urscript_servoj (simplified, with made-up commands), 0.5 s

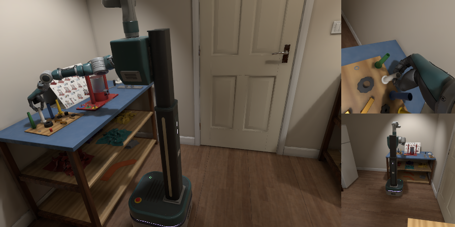R joints 71 -1 -67 36 57 -50 4, 745 89 872, 0 0 -100, 86 51 1, 11, tips 15 31 124, 24 58 125, 6 56 125, -10 40 60, -21 40 55. Torso joints 698. Base. Camera -451 974 1349, 29 -85 -43, -95 -29 -7
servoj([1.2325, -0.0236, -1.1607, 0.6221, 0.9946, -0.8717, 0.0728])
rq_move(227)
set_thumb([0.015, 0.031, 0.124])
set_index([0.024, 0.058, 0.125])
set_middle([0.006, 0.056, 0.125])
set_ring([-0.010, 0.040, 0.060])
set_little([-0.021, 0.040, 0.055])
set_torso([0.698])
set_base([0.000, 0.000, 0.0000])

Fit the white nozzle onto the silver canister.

servoj([1.2315, -0.0182, -1.1600, 0.6284, 0.9946, -0.8736, 0.0731])
rq_move(255)
set_thumb([0.016, 0.042, 0.121])
set_index([0.022, 0.051, 0.123])
set_middle([0.005, 0.050, 0.123])
set_ring([-0.011, 0.042, 0.056])
set_little([-0.021, 0.041, 0.052])
set_base([0.000, 0.000, 0.0002])
